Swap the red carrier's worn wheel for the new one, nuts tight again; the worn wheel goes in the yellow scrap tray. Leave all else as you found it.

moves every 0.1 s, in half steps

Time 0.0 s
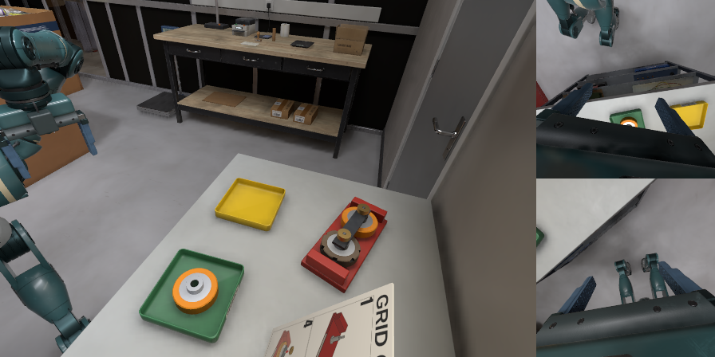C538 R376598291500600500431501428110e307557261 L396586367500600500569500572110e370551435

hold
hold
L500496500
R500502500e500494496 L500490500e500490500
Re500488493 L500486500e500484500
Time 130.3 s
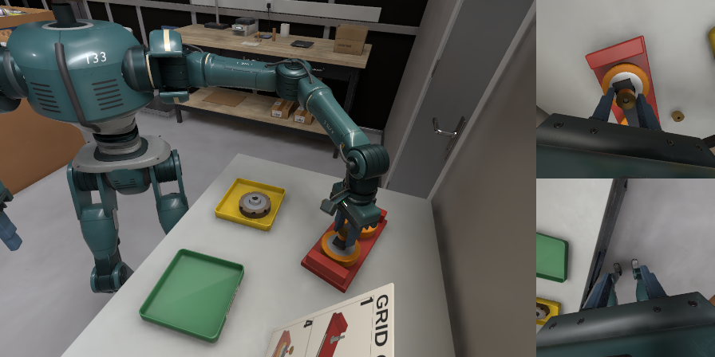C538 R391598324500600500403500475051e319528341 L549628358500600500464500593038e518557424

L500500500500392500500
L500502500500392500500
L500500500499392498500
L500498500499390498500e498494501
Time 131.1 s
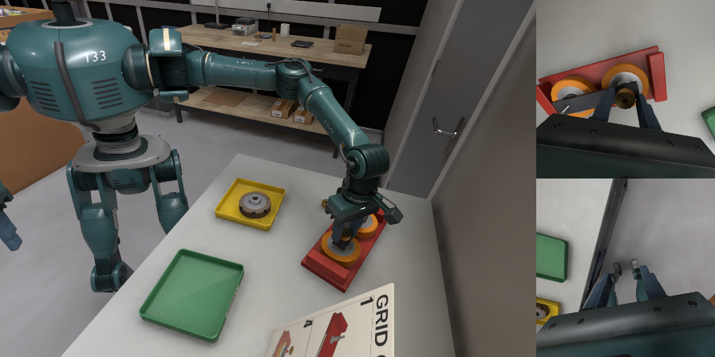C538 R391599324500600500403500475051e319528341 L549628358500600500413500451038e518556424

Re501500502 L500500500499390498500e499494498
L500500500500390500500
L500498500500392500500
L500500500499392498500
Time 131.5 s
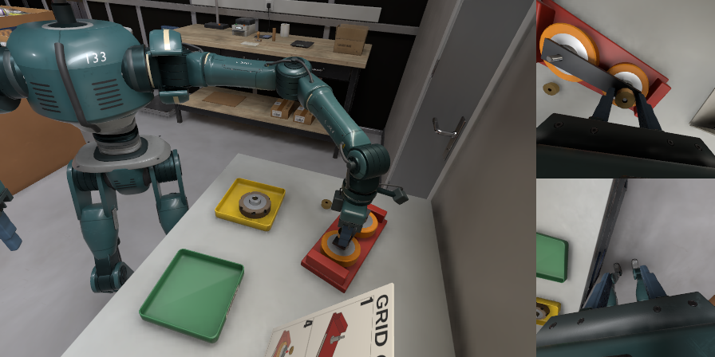C538 R391598324500600500403500475051e319528341 L549628358500600500475500403038e518556424

L500500500499392498500
L500500500499392498500
Re498500501 L500500500500390500500e499492498
L500500500500390500500
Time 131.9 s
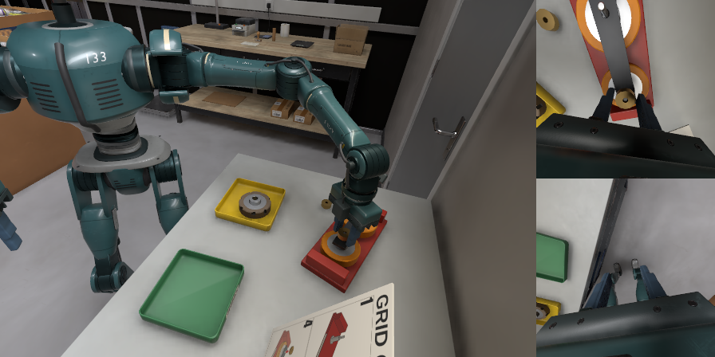C538 R391598324500600500403500475051e319528341 L549628358500600500552500415038e518555424

L500498500499392498500
L500500500499392498500
L500500500499398498500
L500500500500436500500
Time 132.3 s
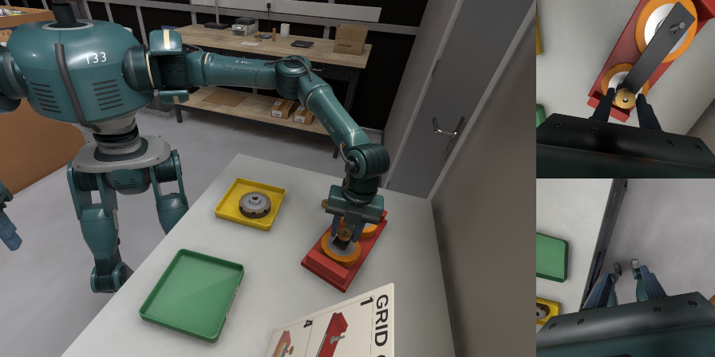C538 R391598324500600500403500475051e319528341 L549628358500600500597500477038e518555424

L500500500500476500500
hold
hold
L500500500500502500462
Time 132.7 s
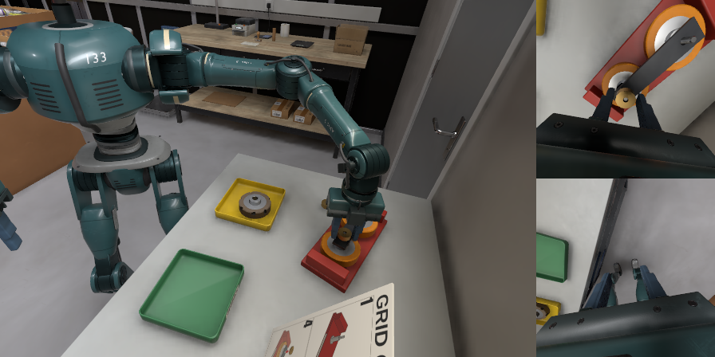C538 R391598324500600500403500475051e319528341 L549628358500600500599500488038e518555424

hold
hold
hold
hold
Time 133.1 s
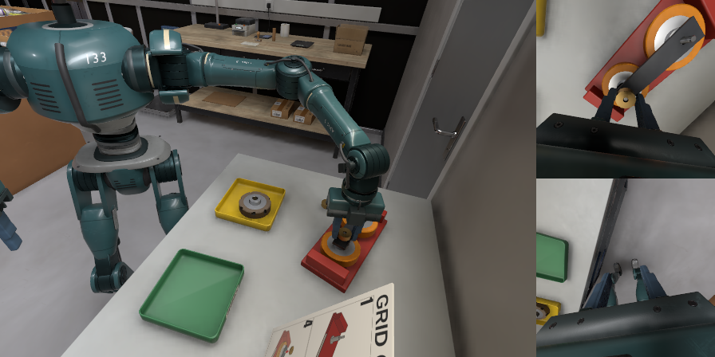C538 R391598324500600500403500475051e319528341 L549628358500600500599500487031e518555424

hold
L500500500500506500500
L500500500500544500500
L500500500500586500500
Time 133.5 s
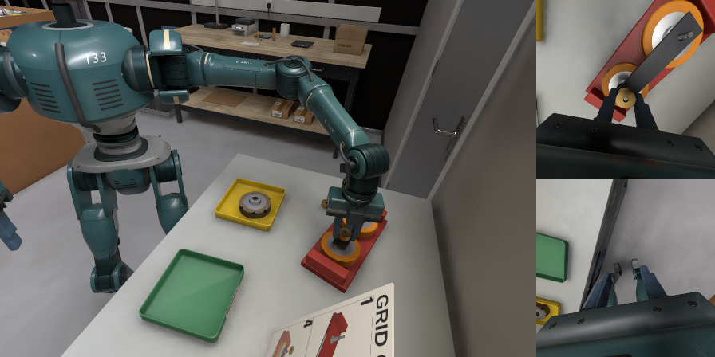C538 R391598324500600500403500475051e319528341 L549628358500600500597500474030e518555424

L500500500501606502500e498498501
L500500500501608502500
L500500500501608502500
L500500500501608502500
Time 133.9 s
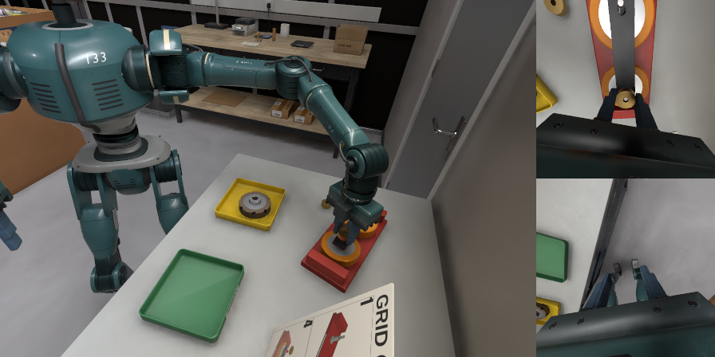C538 R391598324500600500403500475051e319528341 L549628358501600500558499419030e518555425

L500500500501608502500
L502500499503610501500
L502500499503610501500e497496495
L502500499503608501500
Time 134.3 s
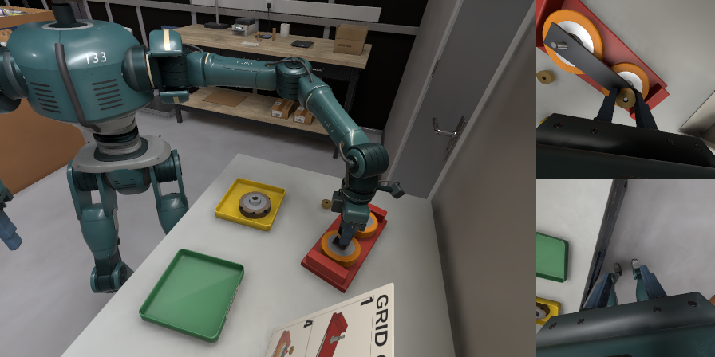C538 R391598324500600500403500475051e319528341 L549628358500600499472499404030e518556425

L502500499503608501500
L502502499503610501500
L501502497503610501500
L501502497502610499500
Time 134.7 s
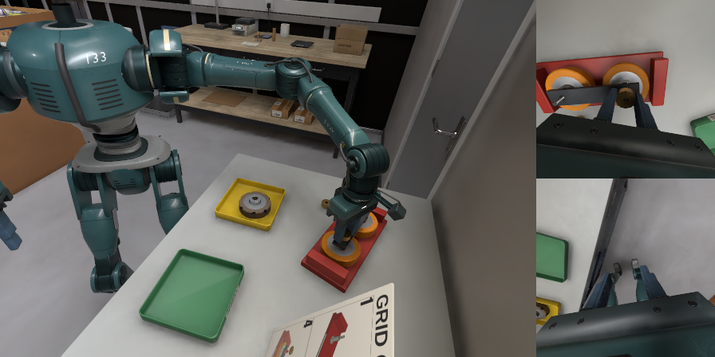C538 R391598324500600500403500475051e319528341 L549628358500600500411500454030e518556425

L501502497500608500500
L501502497500608500500e497498499
L501502497500610500500
L501502497501610502500
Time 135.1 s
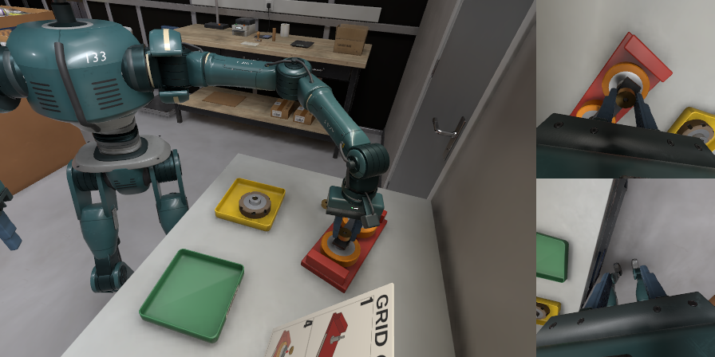C538 R391598324500600500403500475051e319528341 L549628358500600500405500532030e518556425

L499502498501610502500
L499502498501608502500
L499502498501608502500
L499502498503610501500
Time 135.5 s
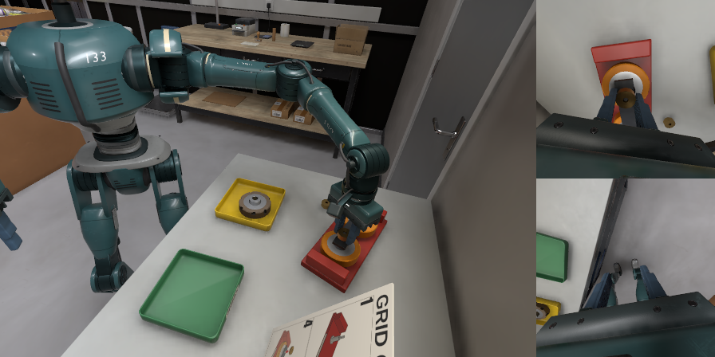C538 R391598324500600500403500475051e319528341 L549628358500600499448501586030e518557425

Re500502500 L499502498503610501500e498496494
L499502498503608501500
L499502498503608501500
L497502499503602501500
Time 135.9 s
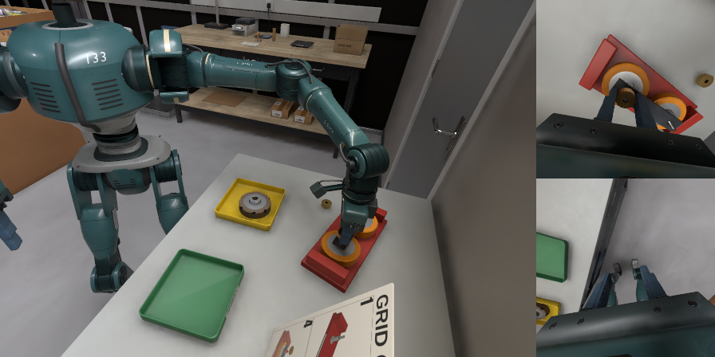C538 R391598324500600500403500475051e319528341 L549628358500600499535501594030e518557425

L497502499503566501500
hold
L497502499503504501500
hold
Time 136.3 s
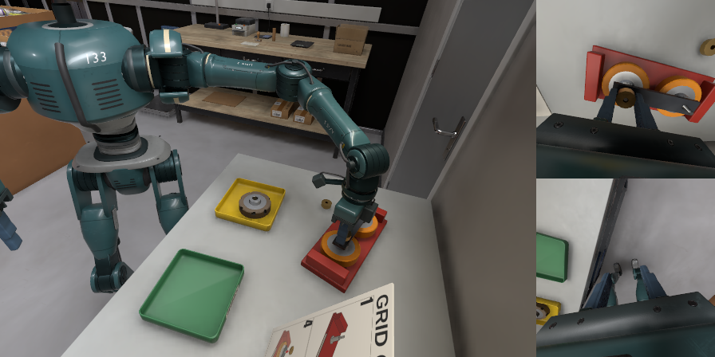C538 R391598324500600500403500475051e319528341 L549628358500600499561501579030e518557425

hold
L497502499503500501510
L497502499503500501508
L500500500
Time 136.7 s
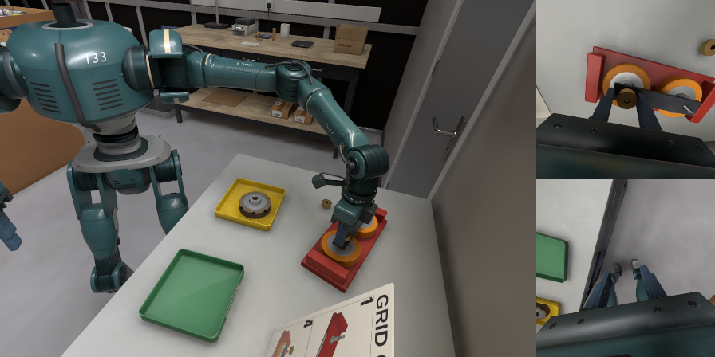C538 R391598324500600500403500475051e319528341 L549628358500600500561500579038e518557425

L501500502500498500500
L501500502500492500500
L500500500500454500500
L500500500499414498500
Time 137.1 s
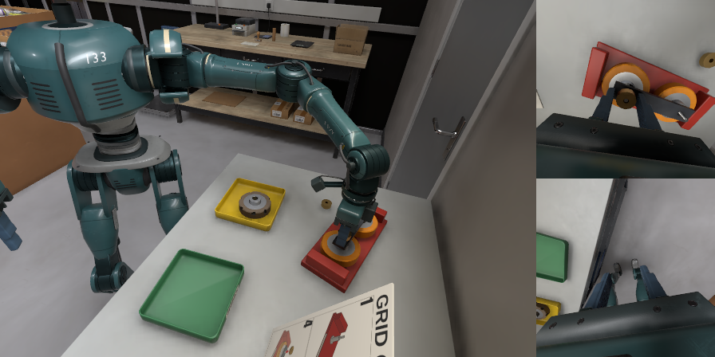C538 R391598324500600500403500475051e319528341 L549628358500600500542500591038e518558425

L500500500499396498500
L500500500500392500500e501494497
L500500500500390500500
L502500499499390498500
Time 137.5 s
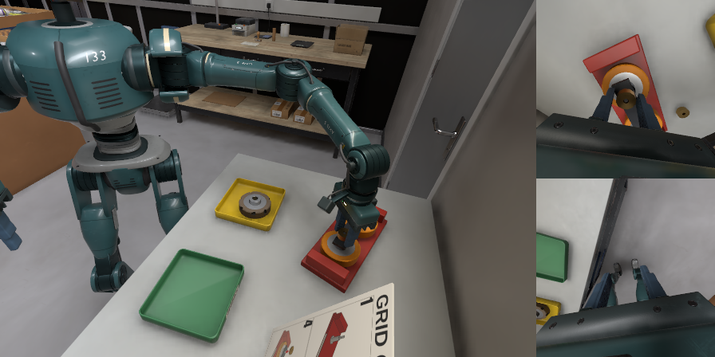C538 R391598324500600500403500475051e319527341 L549628358500600500464500593038e518557424

L500500500499392498500
L500500500499392498500
L500500500500392500500
Re501500502 L500500500500392500500e499492498
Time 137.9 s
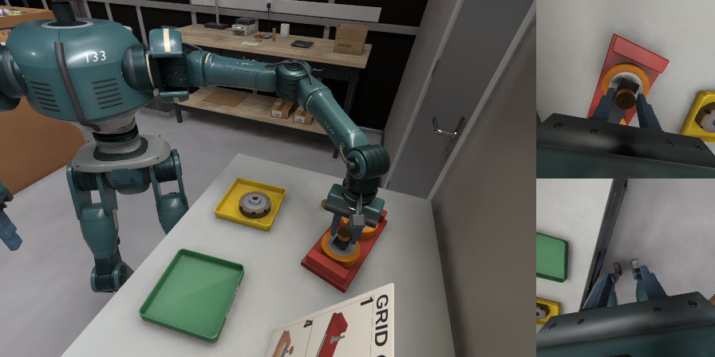C538 R391598324500600500403500475051e319528341 L549628358500600500412500548038e518557424

L500500500499390498500
L500498500499390498500
L500500500499392498500
L500500500500392500500
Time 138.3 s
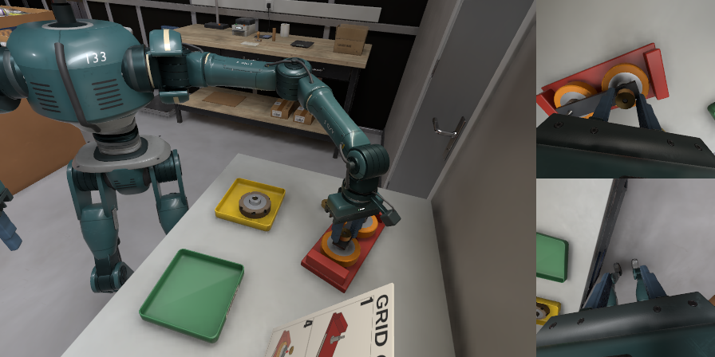C538 R391598324500600500403500475051e319528341 L549628358500600500408500460038e518556424

L500500500500390500500
L500500500499390498500
L500500500499392498500e497494499
L500500500500392500500
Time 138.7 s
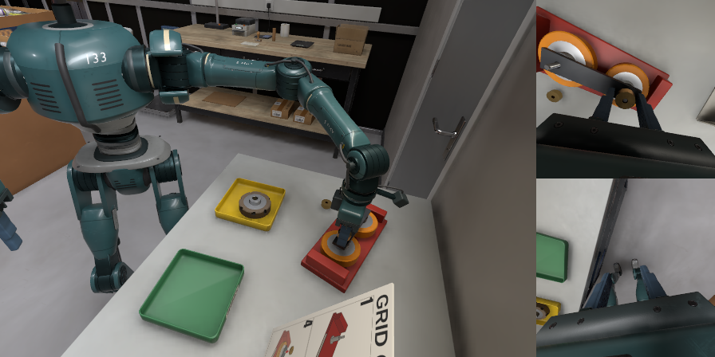C538 R391599324500600500403500475051e319528341 L549628358500600500465500406038e518556424

L500500500500392500500
L500500500499392498500
L500500500499392498500
L500500500499392498500
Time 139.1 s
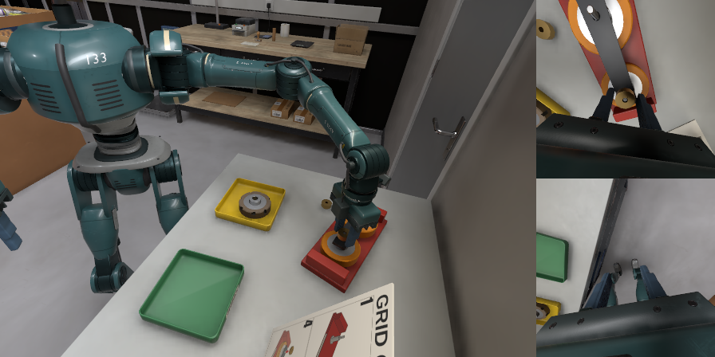C538 R391598324500600500403500475051e319528341 L549628358500600500543500410038e518556424

L500500500500390500500e498492497
L500500500500390500500
L500498500499392498500
L500500500500400500500
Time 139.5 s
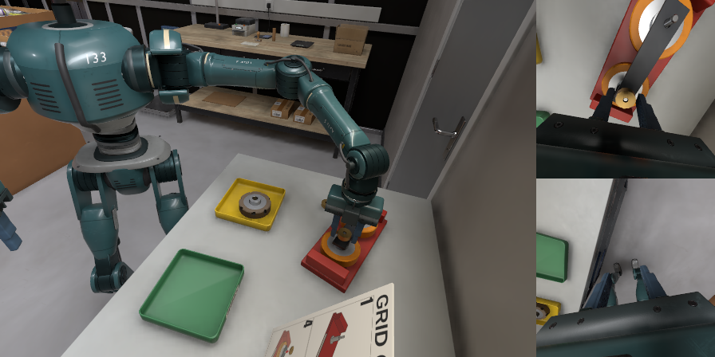C538 R391598324500600500403500475051e319528341 L549628358500600500595500468038e518555424

L500500500500436500500
L500502500500476500500
hold
L500500500
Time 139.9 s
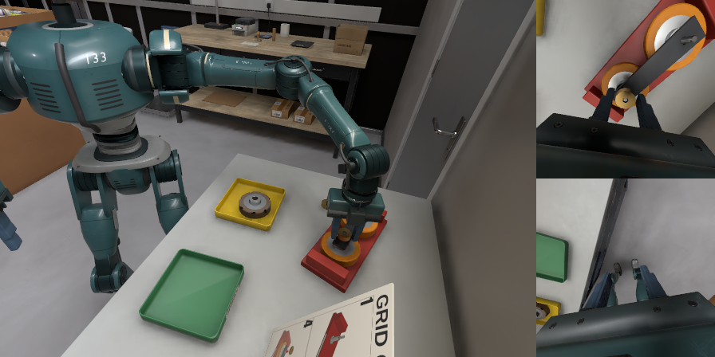C538 R391598324500600500403500475051e319528341 L549628358500600500599500487038e518555424

L500500500500500500462
hold
hold
hold
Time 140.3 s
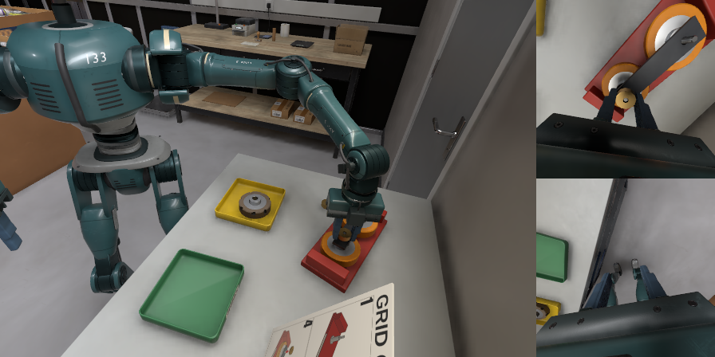C538 R391598324500600500403500475051e319528341 L549628358500600500599500487031e518555424

L500500500500508500500
L500500500500544500500
L500500500500586500500
L500500500501606502500
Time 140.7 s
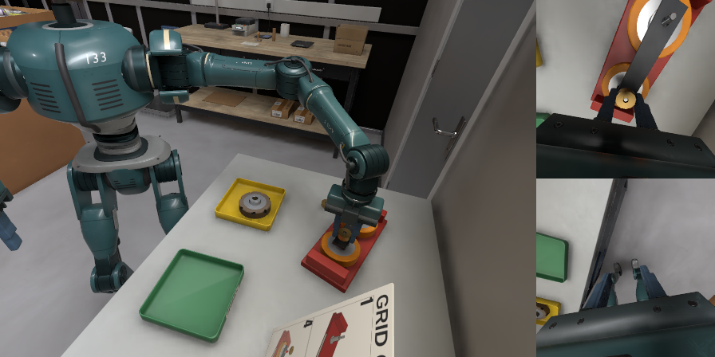C538 R391598324500600500403500475051e319528341 L549628358500600500585500448030e518555424

L500500500501608502500
L500500500501608502500e499498498
Re501506497 L500500500501608502500
L500500500501608502500
